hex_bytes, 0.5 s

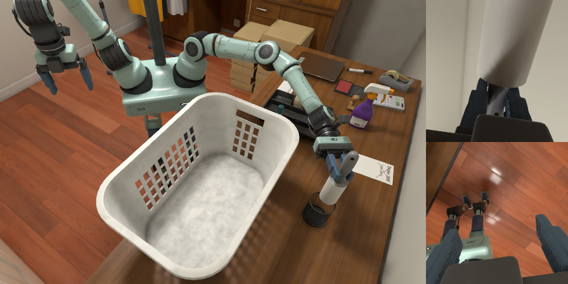R -425 482 652, 0 100 0, -98 0 -20, 94. L 355 600 414, 0 1 -100, 100 -2 0, 24. Camera 865, 0 75 67, 100 0 0

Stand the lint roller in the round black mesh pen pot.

8008008008008008000008498078017EE8037FAFFA
